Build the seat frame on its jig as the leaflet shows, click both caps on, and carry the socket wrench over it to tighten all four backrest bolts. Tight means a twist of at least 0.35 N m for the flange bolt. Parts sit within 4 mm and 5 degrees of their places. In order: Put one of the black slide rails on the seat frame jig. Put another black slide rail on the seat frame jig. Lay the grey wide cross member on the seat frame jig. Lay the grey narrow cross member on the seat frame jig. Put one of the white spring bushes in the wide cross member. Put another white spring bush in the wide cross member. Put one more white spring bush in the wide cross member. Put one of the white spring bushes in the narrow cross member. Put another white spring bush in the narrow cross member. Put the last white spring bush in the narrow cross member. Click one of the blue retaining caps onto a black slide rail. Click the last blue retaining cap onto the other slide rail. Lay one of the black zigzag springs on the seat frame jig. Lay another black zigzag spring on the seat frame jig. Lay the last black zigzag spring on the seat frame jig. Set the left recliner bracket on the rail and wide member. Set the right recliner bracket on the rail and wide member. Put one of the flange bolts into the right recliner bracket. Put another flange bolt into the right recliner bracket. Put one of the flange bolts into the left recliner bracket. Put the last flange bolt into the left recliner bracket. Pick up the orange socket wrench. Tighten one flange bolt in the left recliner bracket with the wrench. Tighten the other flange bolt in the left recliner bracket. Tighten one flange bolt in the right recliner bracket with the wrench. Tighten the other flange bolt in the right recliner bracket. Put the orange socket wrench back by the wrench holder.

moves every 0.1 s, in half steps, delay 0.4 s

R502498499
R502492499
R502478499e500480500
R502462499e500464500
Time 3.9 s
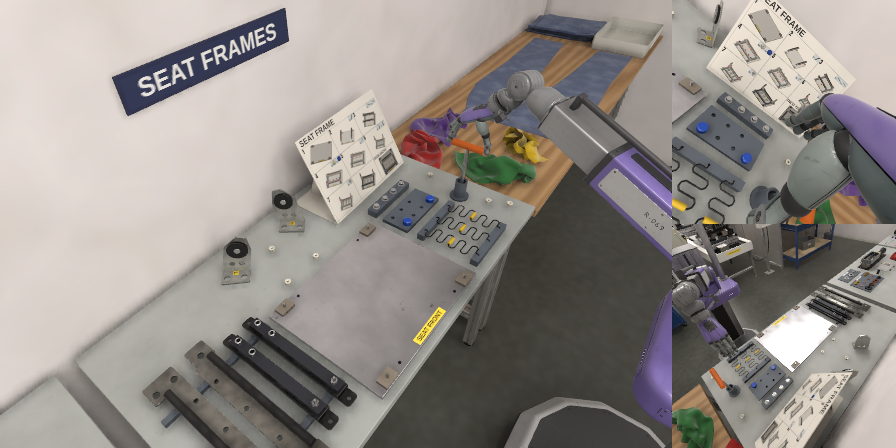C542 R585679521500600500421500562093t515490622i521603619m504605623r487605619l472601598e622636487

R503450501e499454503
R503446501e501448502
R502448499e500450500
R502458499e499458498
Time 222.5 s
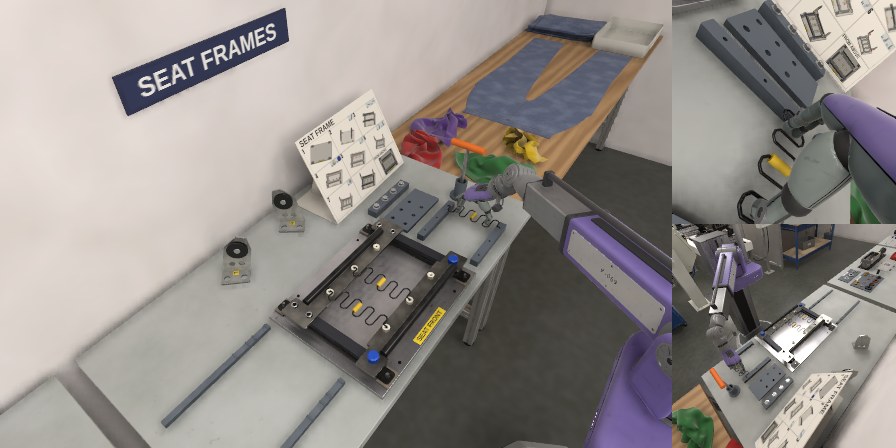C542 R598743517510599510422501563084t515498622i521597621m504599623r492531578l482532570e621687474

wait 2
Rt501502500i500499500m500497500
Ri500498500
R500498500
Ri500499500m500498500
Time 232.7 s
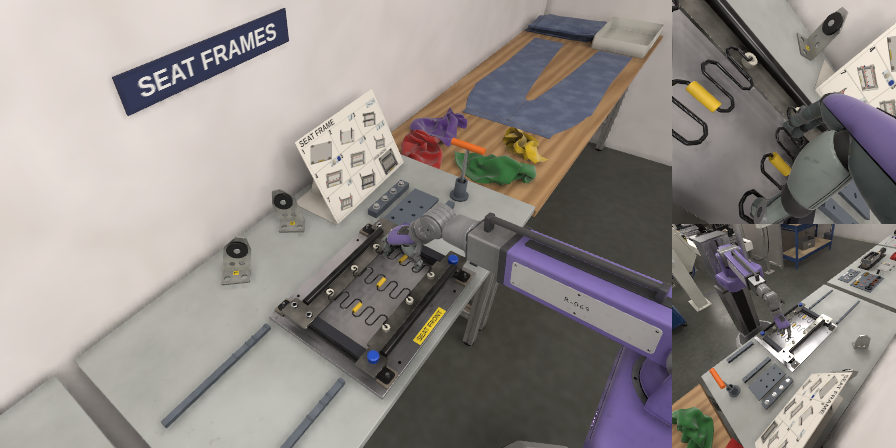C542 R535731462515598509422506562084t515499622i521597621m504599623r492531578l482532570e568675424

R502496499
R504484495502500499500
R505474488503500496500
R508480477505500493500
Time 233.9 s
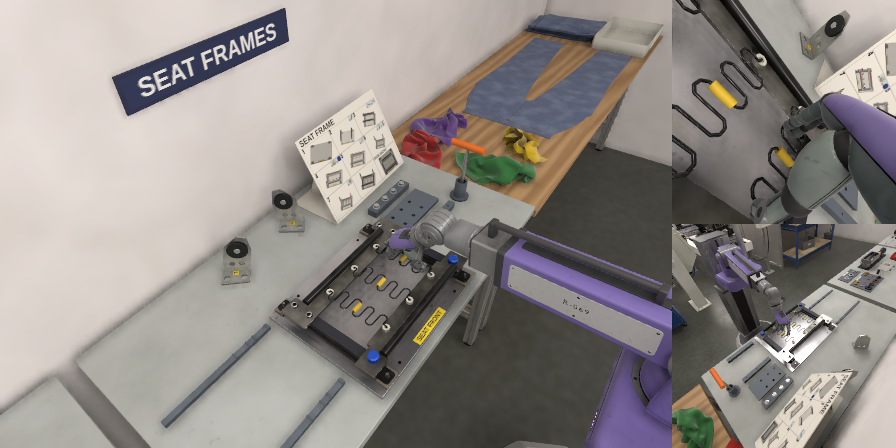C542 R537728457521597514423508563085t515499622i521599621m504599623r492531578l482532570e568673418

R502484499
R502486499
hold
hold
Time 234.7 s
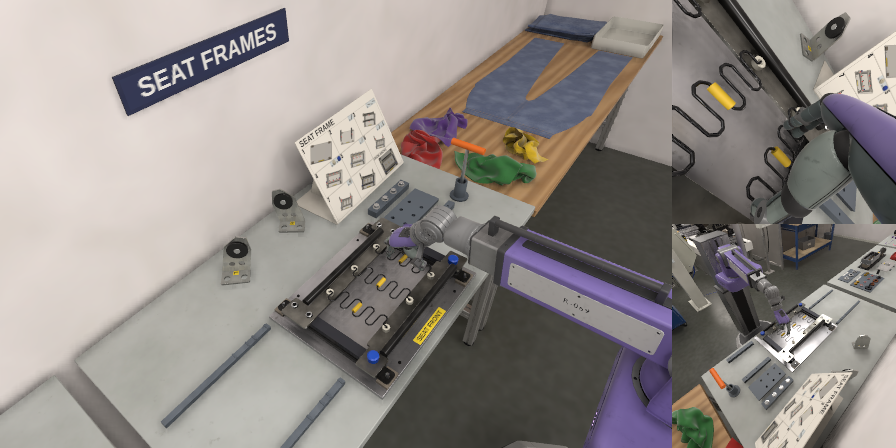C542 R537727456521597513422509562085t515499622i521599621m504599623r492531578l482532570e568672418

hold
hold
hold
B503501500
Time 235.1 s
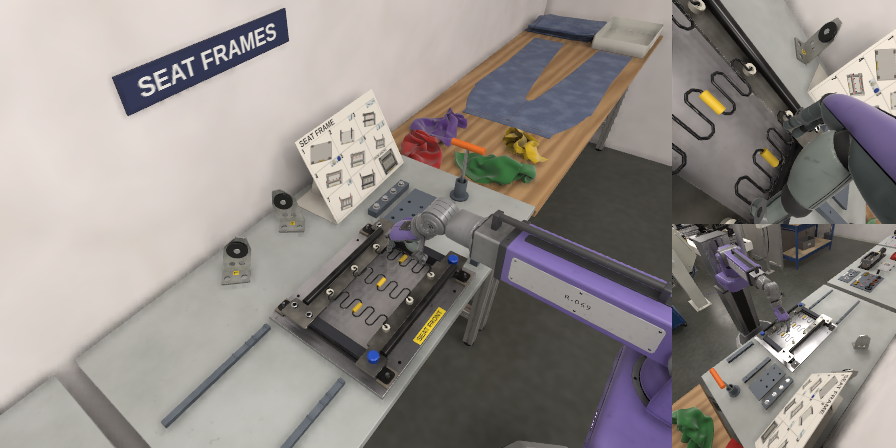C542 R537720456521597513422508562085t515499622i521599621m504599623r492531578l482532570e568667418

B512502500
B525505500
B538508500
B547510501
B553511501
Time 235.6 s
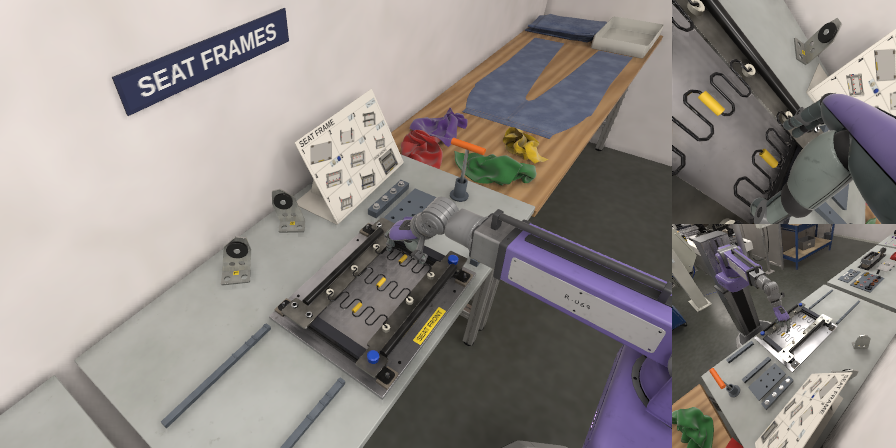C542 R537720457521597513422508562085t515499622i521599621m504599623r492531578l482532570e568667418

B556512501
B555511500
B550510500
B542509500
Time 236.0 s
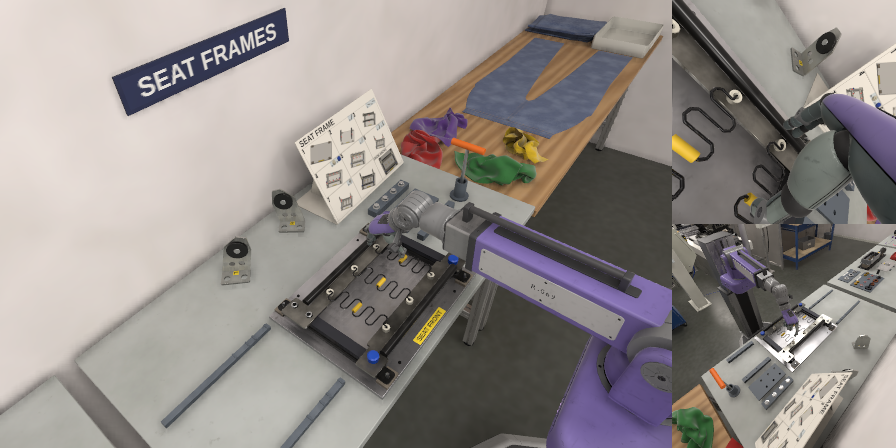C542 R521720464521597514422508562085t515499622i521599621m504599623r492531578l482532570e555667424

B531507500
B518503500
hold
hold
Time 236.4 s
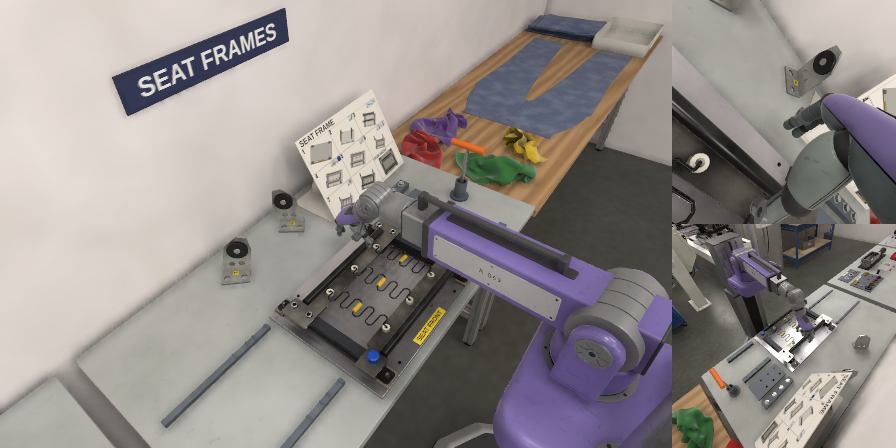C542 R501721474521597513422509562085t515499622i521599621m504599623r492531578l482532570e535667434

hold
hold
hold
hold
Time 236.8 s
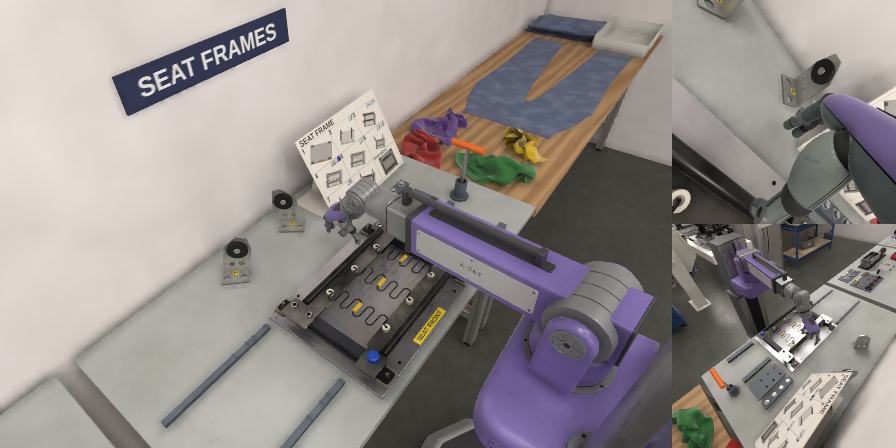C542 R496720477521597513422509562085t515499622i521599621m504599623r492531578l482532570e527667438

hold
Ri500501500
Rt500498500i500502499m500501500r500501503l500500501
Rt500495500i500503499m500503500r498508523l499504513
Rt500492500i500504499m500505500r495536542l494523531
Rt500493500m500505500r494561538l490553532
Rr497561521l491559518
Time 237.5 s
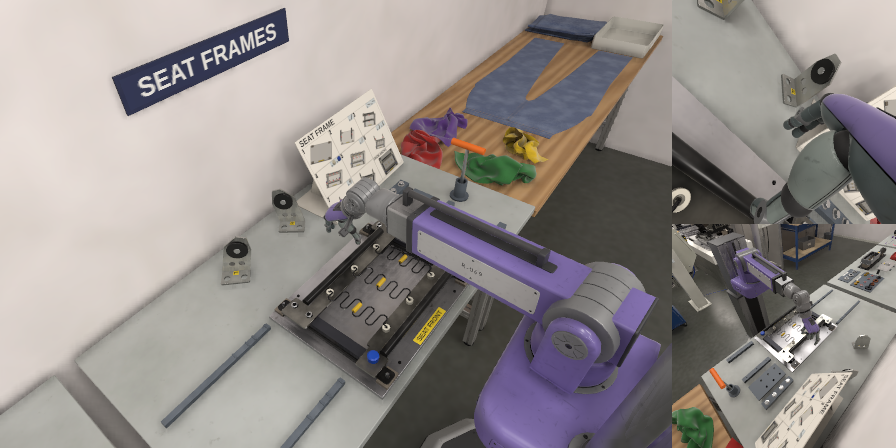C542 R495721477521597513422509562085t515499622i521599621m504599623r492531578l482532570e527667438

Rr501539503l494545501
Rr502520497l499524493
Rr501510497l500511495
R486494499500504500500t500503500i500497501m500497500r500502498l501495502
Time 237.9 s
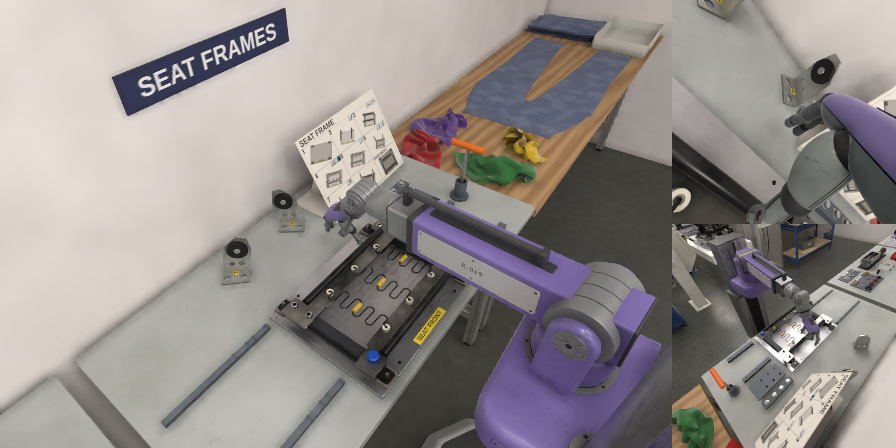C542 R496721477521597513422509562093t515492622i521603619m504604623r487561618l477552600e527667438

R460488497499508503500t500507500i500494502m500493500r500495499l501491504
R429482496500516504500t500510500i500491503m500490500r500490500l501492504
R402478492500522504500t500511500i500490503m500489500r500489500l500494502
R383474491500526504500t500511500i500489502m500489500r500489500l500493502
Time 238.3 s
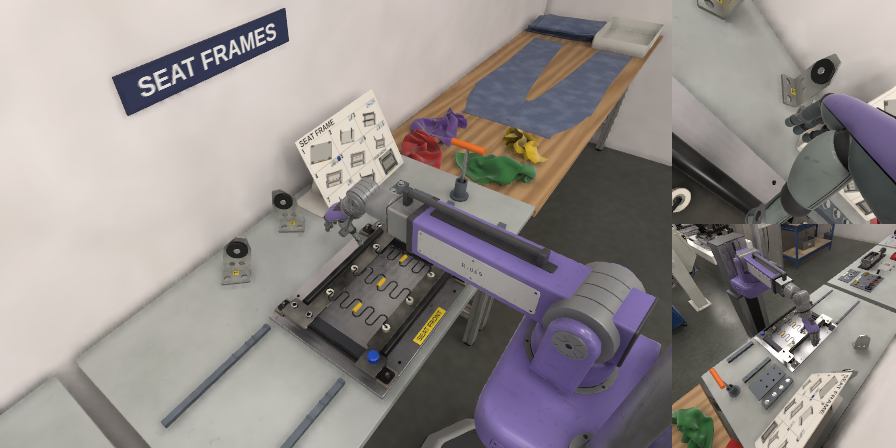C542 R496720477521597513422509562093t515490622i521603619m504605623r488603620l471599600e527667438

R372472491501528506500t500511500i500489502m500489500r500489500l500491503
R367470491501528506500t500510500i500489501m500489500r500489500l500494502
R366470489501528506500t500508500i500489500m500489500r500489500l500495501
R366470489502528508500t500506500i500492500m500493500r500495500
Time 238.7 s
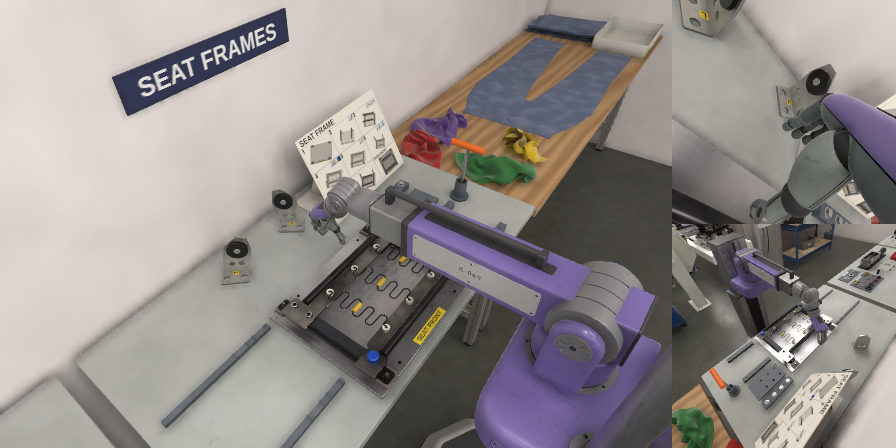C542 R485718476521597512427507568083t515498622i521596621m504597623r488596619l472591604e514665437

R369470490502530508500t499506500i500494500m500495500r500495500l500497501
R372472491502528508500t499506500i500499500m500496500r500497500
R381478490501526506500t500500499i500496499m500497499l501497501
R402492492503522505500t501516496i500488498m500492498
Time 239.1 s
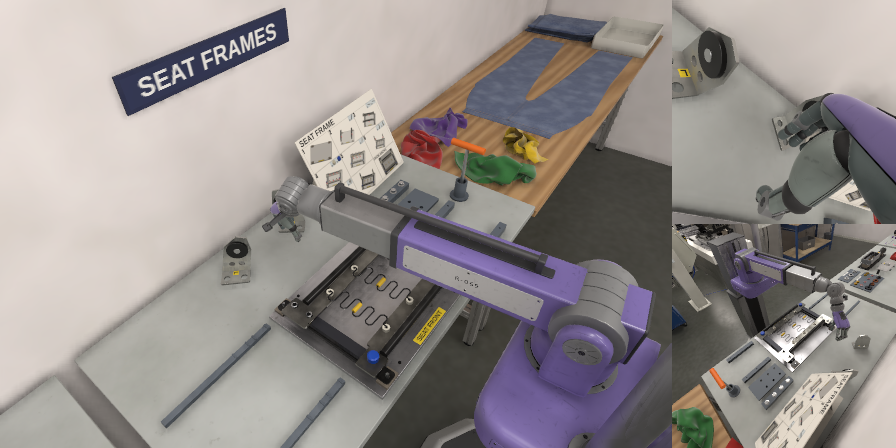C542 R455712474519598507444505583054t516512622i521581623m504582623r488581620l472582606e486660436

R429510496502516504500t500498500i500499500m500499500
R461516496502508504500t500500501
R486508499t499495502
hold
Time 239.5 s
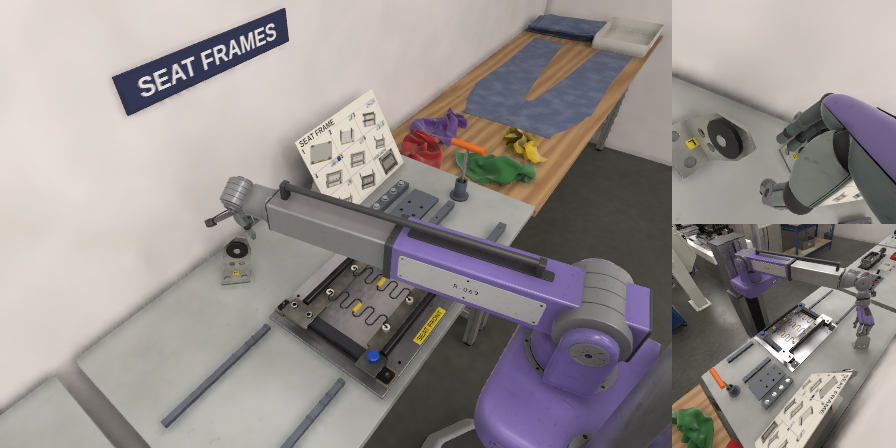C542 R429707471516599505461502592043t515518622i521576623m504576623r488576620l472579607e458657434

Ri500501500
hold
R503502501
R502520504498500501500
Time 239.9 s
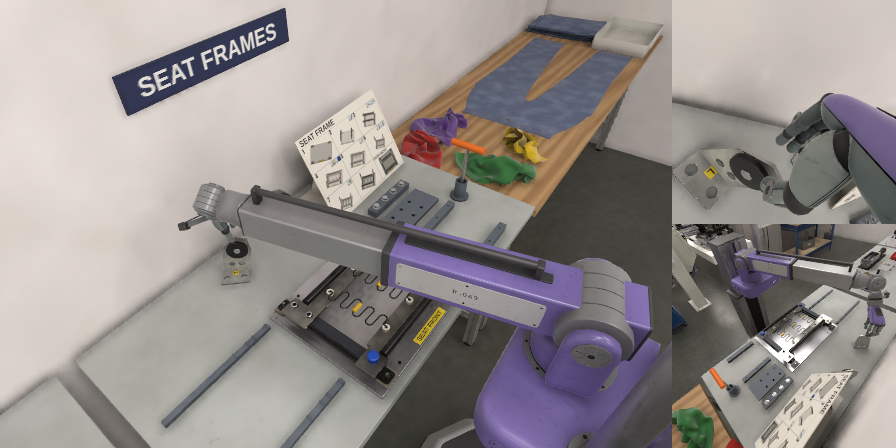C542 R418709471515599505469500595039t515520622i521573623m504574623r488576620l473577607e446659433

R503540505
R502546504
R503540501
R504532500
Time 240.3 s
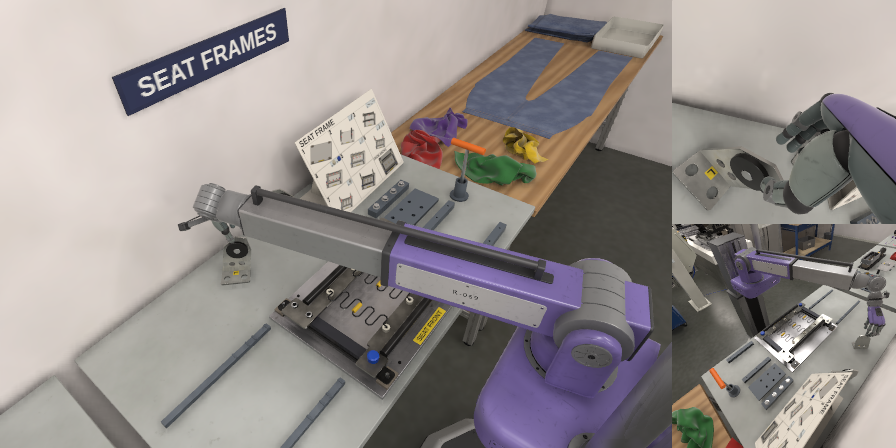C542 R418710470514599505468500595040t515520622i521575623m504575623r488576620l473577607e446659433

R504524500
R503510501
hold
hold
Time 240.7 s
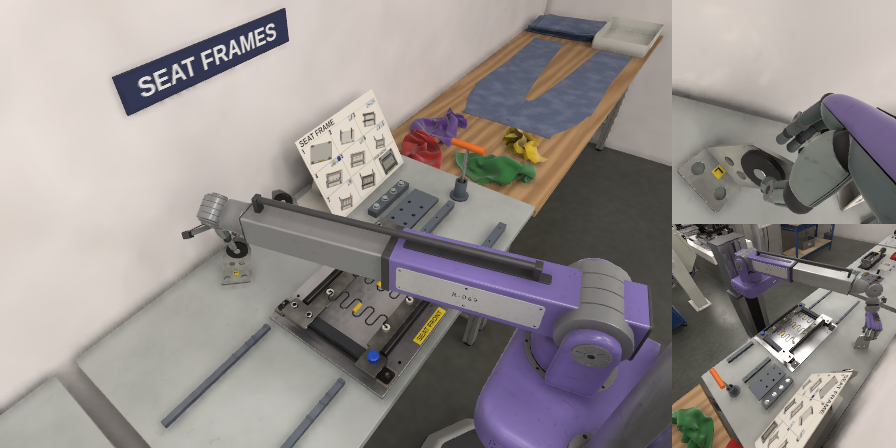C542 R418717471514599504468500595040t515520622i521575623m504575623r488576620l473577607e446666433

Rt500503500i500497500m500498500r500498500l500498500
Rt500506500i500494500m500494500r500495500l500495500
Ri500494500
Rt500506500i500494500m500494500r500495500l500495500
Rt500505500i500494500m500494500r500495500l500493500
